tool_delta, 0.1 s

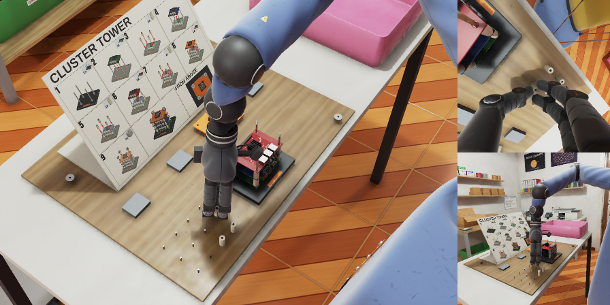R -31 1035 682, -9 98 -20, 6 -19 -98, 0, tips 0 -11 176, 15 14 179, -15 7 176. Camera 1088, 0 78 62, 100 0 0

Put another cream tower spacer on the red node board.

R505492464500501497500t500506498i500492497m500500500
